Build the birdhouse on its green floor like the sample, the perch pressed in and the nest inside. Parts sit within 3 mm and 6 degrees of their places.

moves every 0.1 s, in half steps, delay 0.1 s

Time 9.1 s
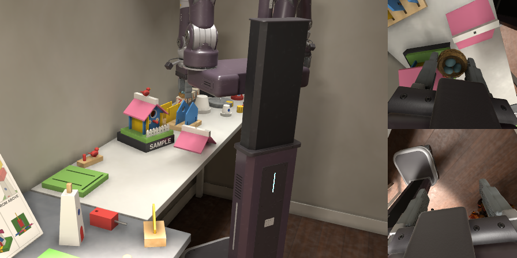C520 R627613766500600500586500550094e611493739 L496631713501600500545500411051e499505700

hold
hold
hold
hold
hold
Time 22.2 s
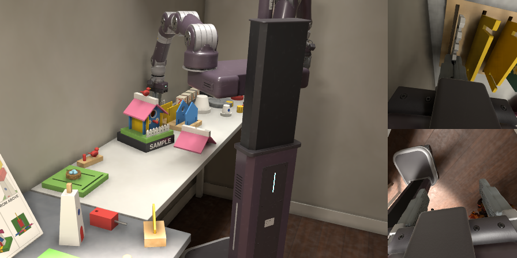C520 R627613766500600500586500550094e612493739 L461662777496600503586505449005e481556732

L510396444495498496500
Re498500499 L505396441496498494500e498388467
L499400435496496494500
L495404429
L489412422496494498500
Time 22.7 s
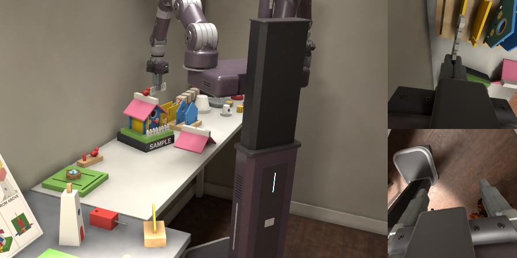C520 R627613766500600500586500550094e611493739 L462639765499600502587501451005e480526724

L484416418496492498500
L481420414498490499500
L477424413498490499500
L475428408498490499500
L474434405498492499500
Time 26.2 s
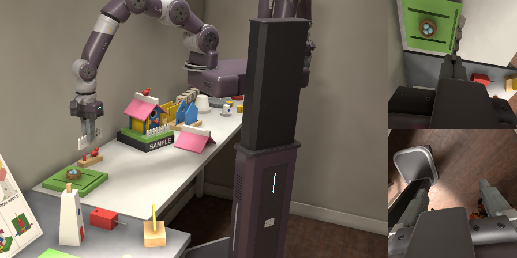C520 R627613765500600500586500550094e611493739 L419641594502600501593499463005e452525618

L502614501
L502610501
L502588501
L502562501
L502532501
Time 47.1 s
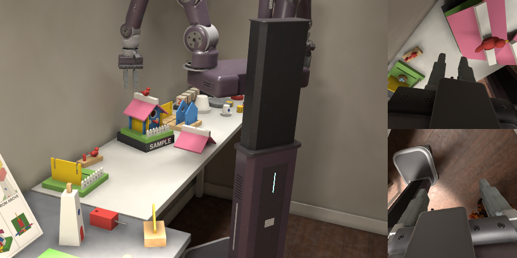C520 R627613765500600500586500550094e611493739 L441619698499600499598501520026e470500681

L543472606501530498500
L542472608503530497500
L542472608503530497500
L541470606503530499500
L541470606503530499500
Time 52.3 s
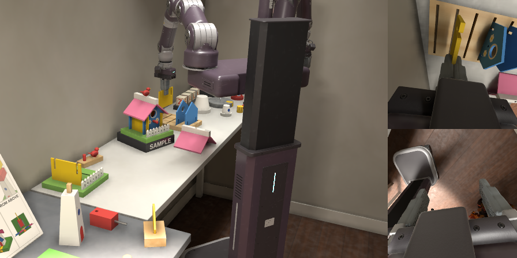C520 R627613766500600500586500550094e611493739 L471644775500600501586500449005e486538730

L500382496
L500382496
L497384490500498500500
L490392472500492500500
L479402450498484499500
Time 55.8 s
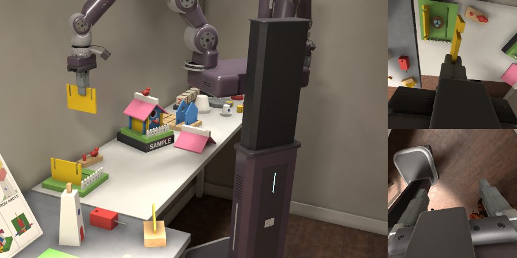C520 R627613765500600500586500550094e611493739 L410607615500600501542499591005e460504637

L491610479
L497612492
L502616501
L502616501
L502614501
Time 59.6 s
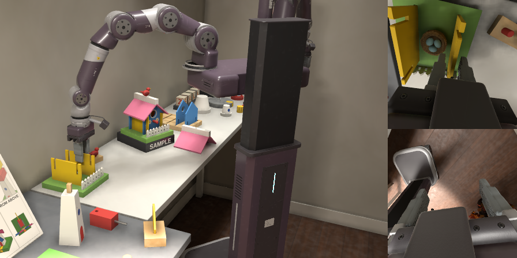C520 R627613765500600500586500550094e611493739 L408665612500600500537500593026e441548627

L503434503
L506408507
L516398519500496500500
L527402539500490500500
L542420561501482498500
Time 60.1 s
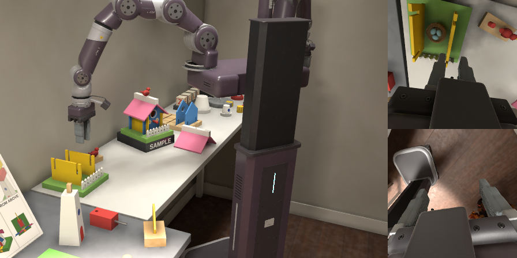C520 R627613765500600500586500550094e611493739 L410645614499600500535501594026e445532630

L552442578501478498500
L560464590501476498500
L563478595501474498500
L564484596501474498500
L564486596501474498500
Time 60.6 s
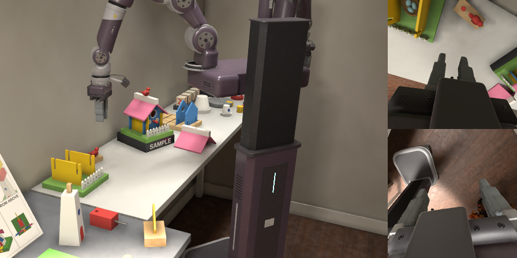C520 R627613765500600500586500550094e611493739 L422634633499600499518501598026e453514642

L566486596503474499500
L566486596503474499500
L564486596501474498500
L564486596501474498500
L564488596503474499500
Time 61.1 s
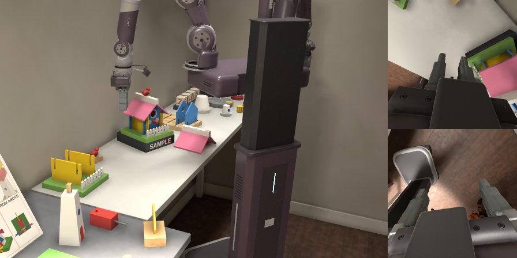C520 R627613765500600500586500550094e611493739 L440630660499600499492501600026e459506658

L564488596503474499500
L564486596503474499500
L564486596501472498500
L565486594501472498500
L564486596503474499500
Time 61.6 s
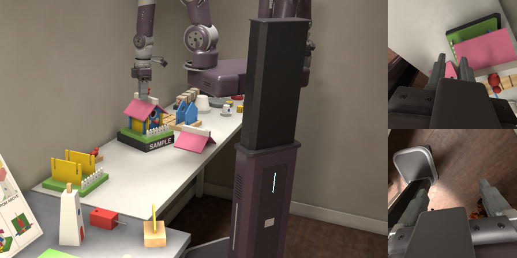C520 R627613765500600500586500550094e611493739 L454627682499600499471501596026e469502676

L564486596503474499500
L563486595503474499500
L563486595501474498500
L564486596503474499500
L564488596503474499500
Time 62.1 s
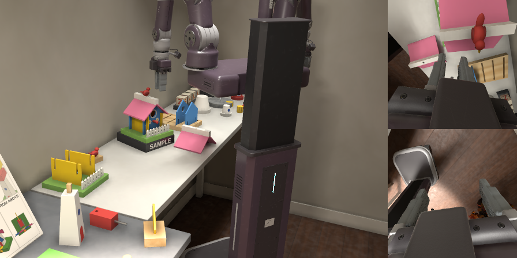C520 R627613766500600500586500550094e611493739 L472623709499600499448501585026e483499692

L563486595503474499500
L564486596502474496500
L564486596503472497500
L563488595503474499500
L563486595501474498500
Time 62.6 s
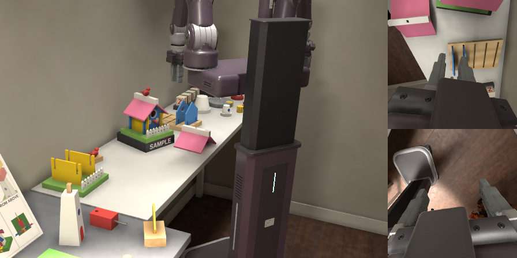C520 R627613766500600500586500550094e611493739 L488620734499600499429500571026e496500702

L563494595501474498500
L563506593503474499500
L555534581503476499500
L542566565501482498500
L526592541501488498500
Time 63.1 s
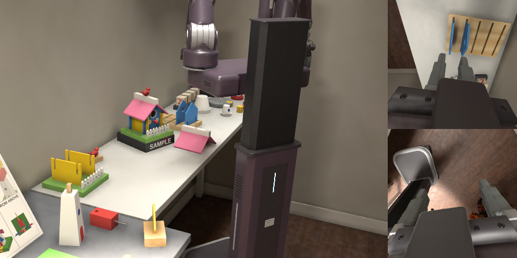C520 R627613766500600500586500550094e611493739 L502621755499600499417500555026e506507714

L512604518
L503598503
L501576498
L500548496
hold
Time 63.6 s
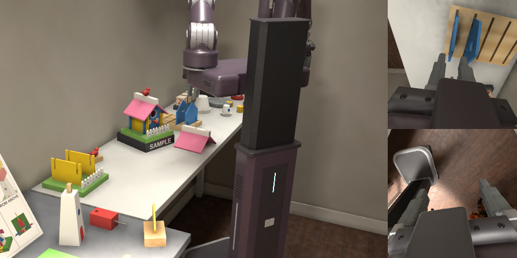C520 R627613766500600500586500550094e611493739 L506646761500600499414501551026e507526727

hold
hold
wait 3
L499500497
L498500495
hold
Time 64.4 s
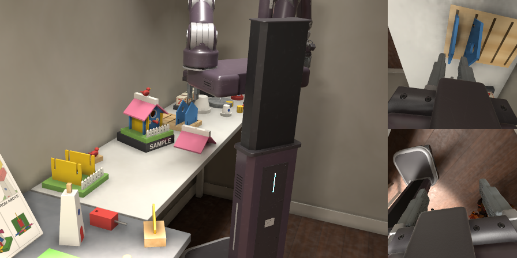C520 R627613766500600500586500550094e611493739 L506647761500600499414500551026e507528728

hold
hold
L503516499
L504536502
L502544501
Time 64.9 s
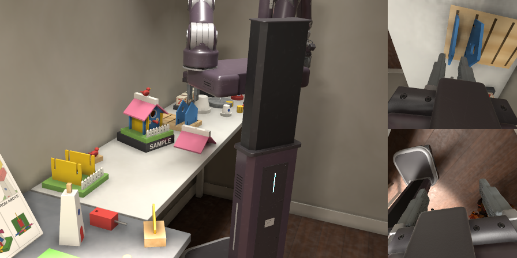C520 R627613766500600500586500550094e611493739 L506648761500600499414500551026e507529728

L501538498
L499522497503500499500
L499508497
hold
L500498496500500500474
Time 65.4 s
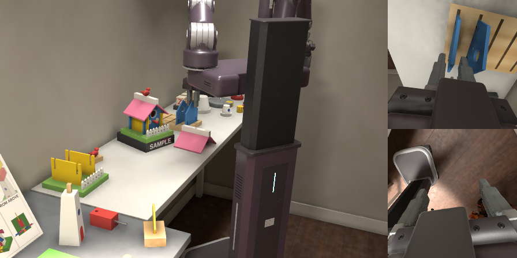C520 R627613766500600500586500550094e611493739 L506656761500600500414500551026e507536731

hold
hold
hold
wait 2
L499476497
L499452497
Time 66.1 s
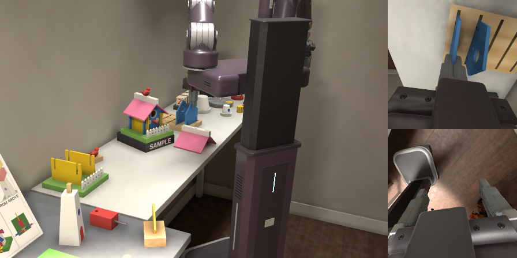C520 R627613766500600500586500550094e611493739 L506656761500600500414500551005e507536731

L501424498
L499408497
L499394497
L499386497
L499384493
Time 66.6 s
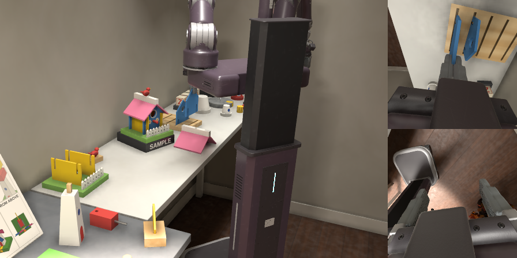C520 R627613766500600500586500550094e611493739 L506637761500600500414500551005e507520724

L493386484
L480400459
L466420434
L456452413500498500500
L450480400
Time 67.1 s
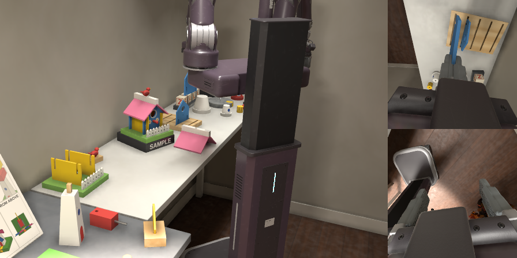C520 R627613766500600500586500550094e611493739 L502611754500600501414500551005e506501708

L448500394497496501500
L448508394
L447510392497498501500
L447510392497498501500
L447510392497496501500
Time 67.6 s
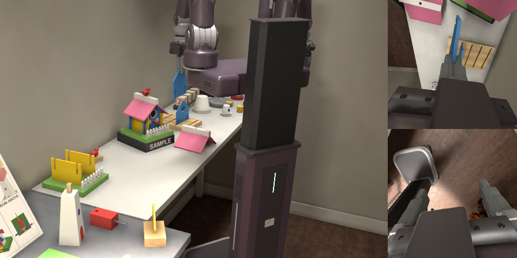C520 R627613766500600500586500550094e611493739 L490610728500600501413500549005e500493692

L448510394
L448510394499498502500
L448510394499498502500
L449510393497496501500
L446510394
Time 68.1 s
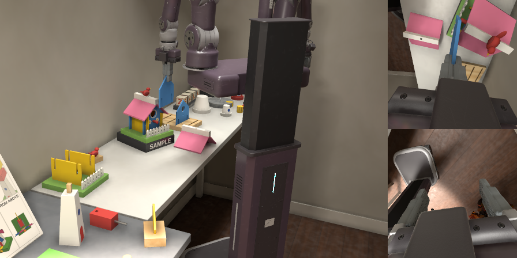C520 R627613765500600500586500550094e611493739 L476613701501600501412500547005e493491680

L443510397497498501500
L438510399497498501500
L432510403497496501500
L428512406
L422510412497498501500
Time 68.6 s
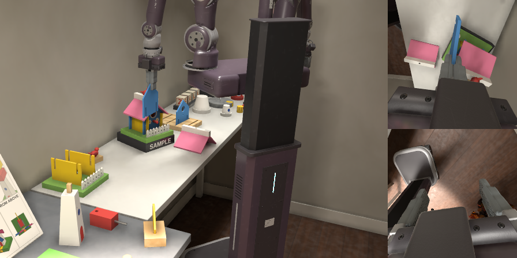C520 R627613765500600500586500550094e611493739 L463615678501600501411500545005e483492668

L418510415497498501500
L415510417497496501500
L414510419
L412510419
L412510419499498502500
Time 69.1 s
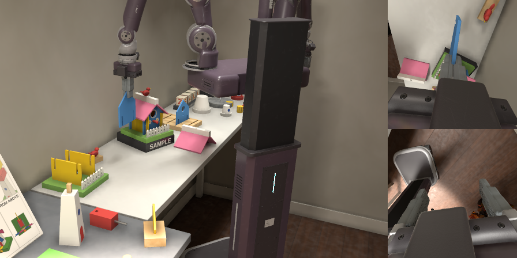C520 R627613765500600500586500550094e611493739 L443618656501600501409501542005e470498656

L412510419499496502500
L413510421
L413510421497498501500
L413510421497498501500
L412512419499498502500
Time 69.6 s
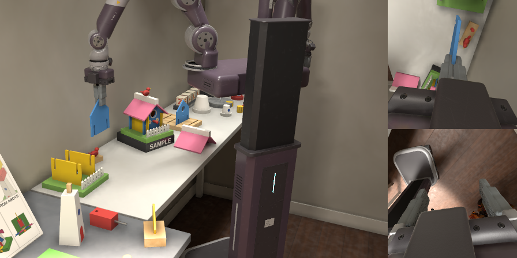C520 R627613765500600500586500550094e611493739 L419621634501600501408501540005e457507645

L413512421499496502500
L415518422
L422524427
L442530446498498504500
L464532466
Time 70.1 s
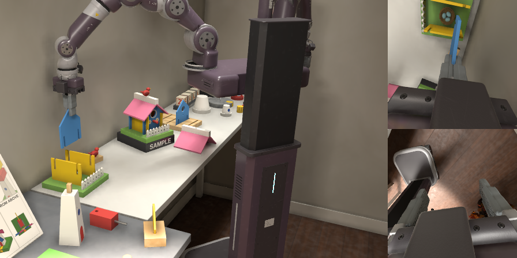C520 R627613765500600500586500550094e611493739 L397625614502600501408501538005e446524634

L485522485
hold
hold
hold
hold
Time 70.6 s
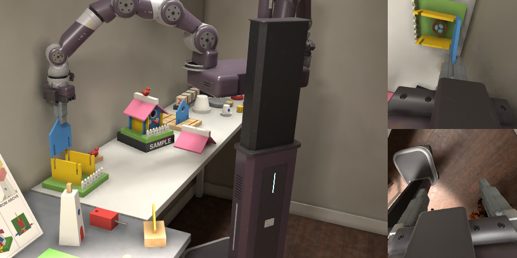C520 R627613765500600500586500550094e611493739 L392630610500600500407500537005e443530631

hold
hold
L501498503
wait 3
L504504500498500499500
L505510498497500501500
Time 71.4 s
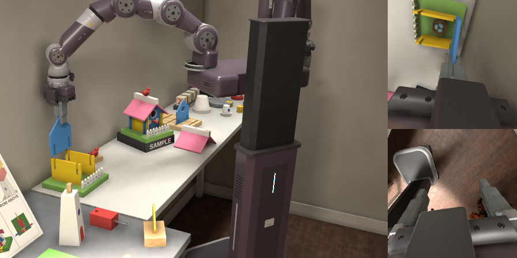C520 R627613765500600500586500550094e611493739 L392630610500600500407500537005e443530631

L504520500
L503528499
L502542501
L500556500
L500562500
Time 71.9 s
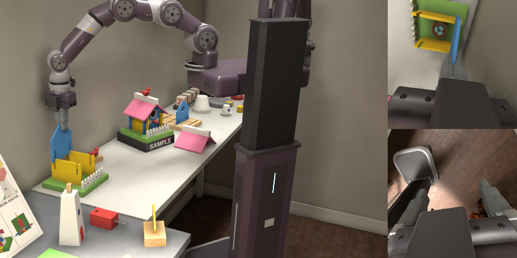C520 R627613765500600500586500550094e611493739 L393635610500600499407500537005e442535631

L500560500
L502552501
L502544501
L502526501
hold
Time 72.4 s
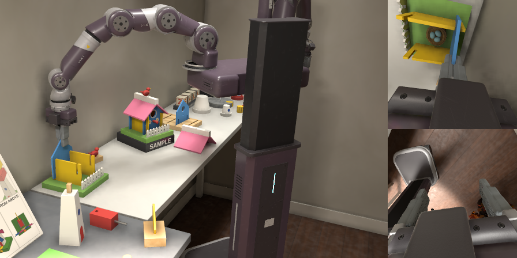C520 R627613765500600500586500550094e611493739 L393652610500600499407500537005e439546630

hold
L502500501500498500521
hold
hold
hold
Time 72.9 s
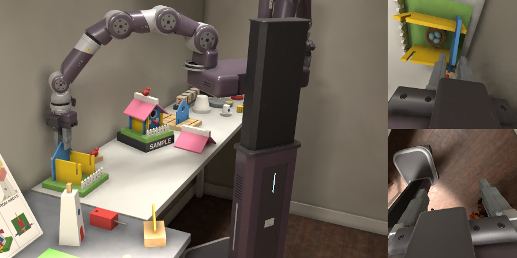C520 R627613765500600500586500550094e611493739 L393653610500600499407500537024e439548629

L502492501
L502474501
L505452504
L524438525501502498500
L547438548
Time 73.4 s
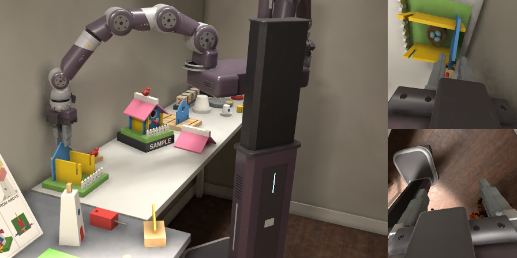C520 R627613765500600500586500550094e611493739 L393649610500600499407500537026e440543630

L567452569
L578468579500502500500
L581478583501504498500
L581484583501504498500
L582484584
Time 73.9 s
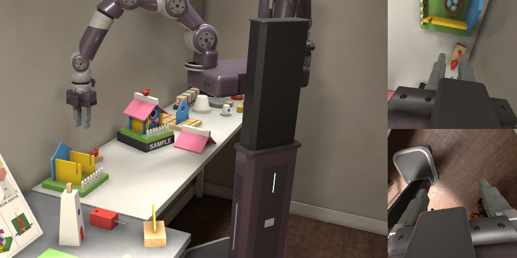C520 R627613765500600500586500550094e611493739 L409638626500600499408500539026e447523639

L582484584503502499500
L581484583503504499500
L582484584
L580484585501502498500
L581484583501502498500
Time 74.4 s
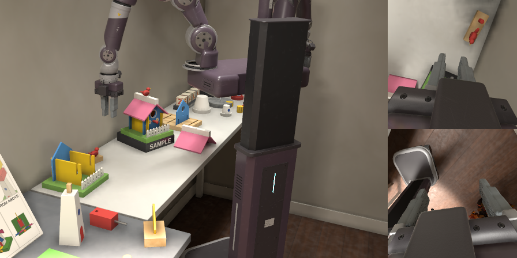C520 R627613765500600500586500550094e611493739 L429634648499600500409500541026e455512652

L581486583501504498500
L581486583
L578484584501504498500
L575484587
L569484591
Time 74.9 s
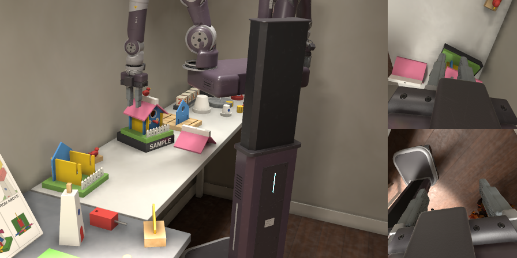C520 R627613765500600500586500550094e611493739 L449630669500600499410500543026e465505667

L564486596503502499500
L558486600503504499500
L553486602501504498500
L546484603501504498500
L545484607
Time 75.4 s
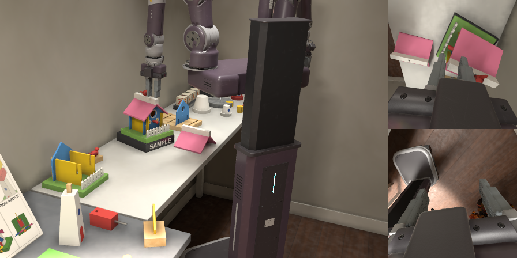C520 R627613765500600500586500550094e611493739 L465626694500600499411500545026e477501685

L545484607503502499500
L545484607503502499500
L545484607503504499500
L545484607
L545484607
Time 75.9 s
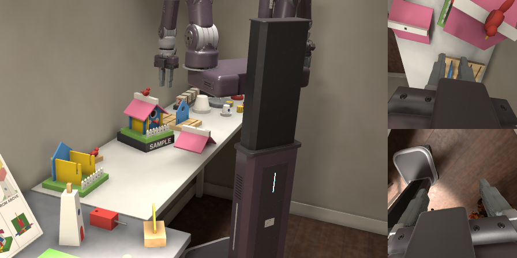C520 R627613766500600500586500550094e611493739 L476622721499600499412500547026e489500698

L545484607503502497500
L545484607503504497500
L545488605501504498500
L544498604
L541516599503502499500
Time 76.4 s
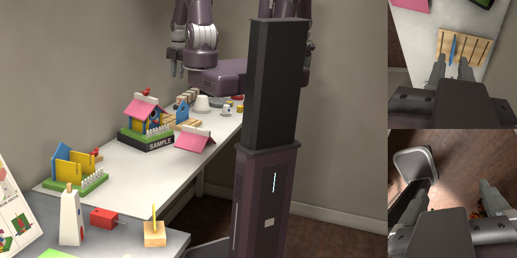C520 R627613766500600500586500550094e611493739 L488618749500600499413500550026e498505709

L535548584503504499500
L525578560
L512600533
L504604512
L502588501
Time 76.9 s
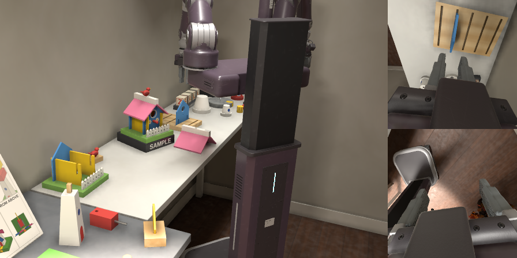C520 R627613766500600500586500550094e611493739 L495630767500600499414501551026e501521724

L501562498
L501534498
hold
hold
hold
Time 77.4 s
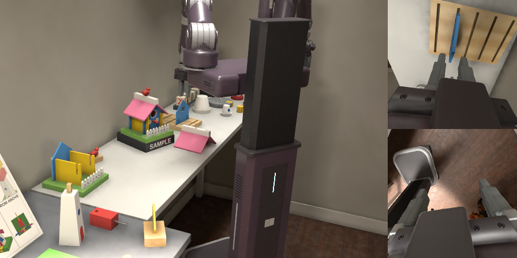C520 R627613766500600500586500550094e611493739 L496647768500600499414500551026e501532729

hold
hold
L497498497
L498498495
hold
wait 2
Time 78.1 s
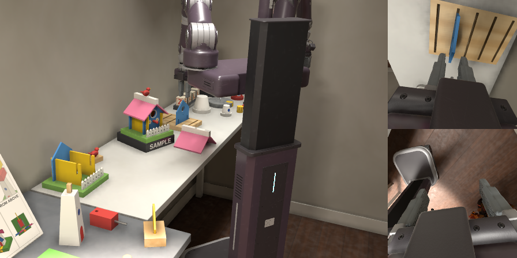C520 R627613766500600500586500550094e611493739 L495647767500600500414500551026e500531729

L499518497
L497538497
L497548497
L496542498
L499526497
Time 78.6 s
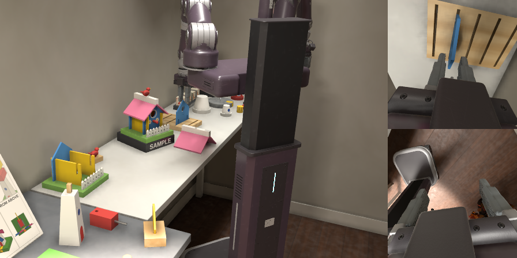C520 R627613766500600500586500550094e611493739 L495654767500600499414500551026e500537731

hold
hold
L500498496500500500474
L499498497
hold
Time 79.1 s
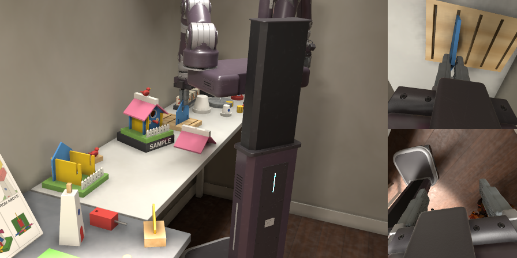C520 R627613766500600500586500550094e611493739 L495657767500600499414500551011e500540731

hold
hold
hold
L499476497
L499452497
L499424497
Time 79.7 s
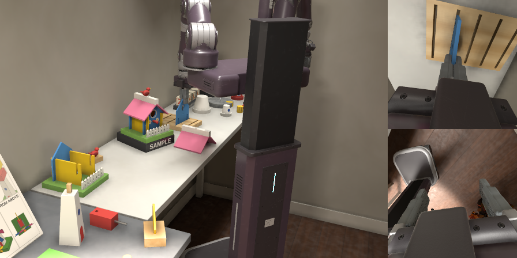C520 R627613766500600500586500550094e611493739 L495654767500600500414500551005e500538731

L499406497
L501392498
L501386498
L499382497
L499380497
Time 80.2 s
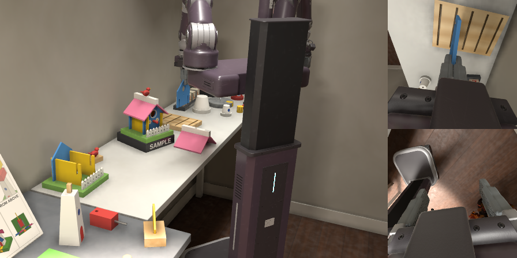C520 R627613766500600500586500550094e611493739 L495628767500600500414500551005e501520723

L498382495
L496384490
L486392471
L475408446
L461438421
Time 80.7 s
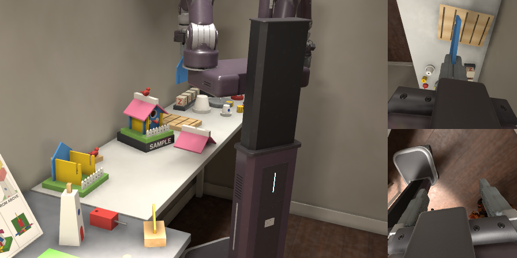C520 R627613766500600500586500550094e611493739 L493600764500600500414500551005e502502710

L453468403
L448492394
L449504393
L449508393
L449510393
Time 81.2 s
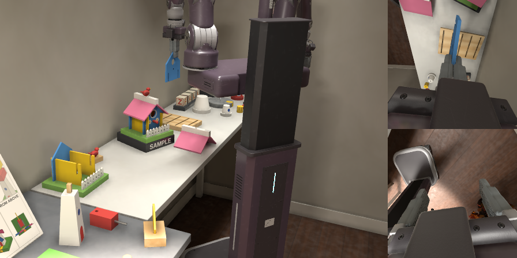C520 R627613766500600500586500550094e611493739 L481595739500600500414500551005e499491692

L447510392
L447510392
L446510394
L448510394
L448508394499500502500
